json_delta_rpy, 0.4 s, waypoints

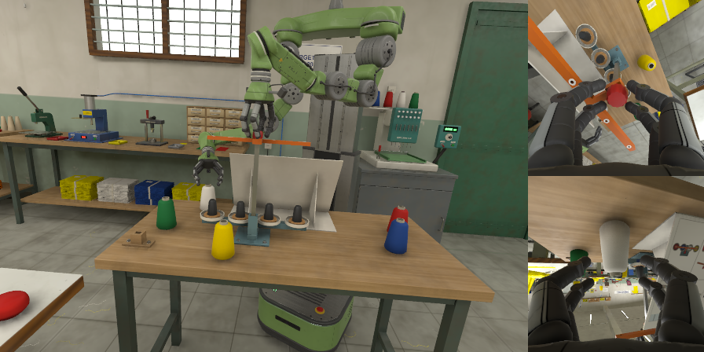R 429 -343 113, 58 57 -59, -70 71 0, 70, tips 18 -43 147, 18 43 146, -18 43 147, -18 -43 146. L 568 -6 362, 0 0 -100, 100 -5 0, 29, tips 18 22 146, 18 -22 146, -18 -22 147, -18 22 146. Base. Camera 1292 477 452, -82 -51 -25, -54 84 6

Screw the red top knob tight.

{"right": {"position": {"x": 0.2, "y": 0.1, "z": -0.2}, "rotation": {"roll": 0.1, "pitch": 0.0, "yaw": 0.1}, "thumb": {"thumb_x": 0.2, "thumb_y": 0.5, "thumb_z": 0.0}, "index": {"index_x": 0.0, "index_y": -0.5, "index_z": -0.1}, "middle": {"middle_x": 0.0, "middle_y": -0.1, "middle_z": 0.0}, "ring": {"ring_x": 0.0, "ring_y": -0.3, "ring_z": 0.0}}, "left": {"position": {"x": 0.0, "y": -0.2, "z": -0.6}, "rotation": {"roll": 0.1, "pitch": 0.0, "yaw": 51.2}, "thumb": {"thumb_x": -0.3, "thumb_y": 0.5, "thumb_z": 0.2}, "index": {"index_x": 0.0, "index_y": 0.1, "index_z": 0.1}, "middle": {"middle_x": 0.0, "middle_y": 0.1, "middle_z": 0.0}, "ring": {"ring_x": 0.0, "ring_y": 0.6, "ring_z": 0.0}}}
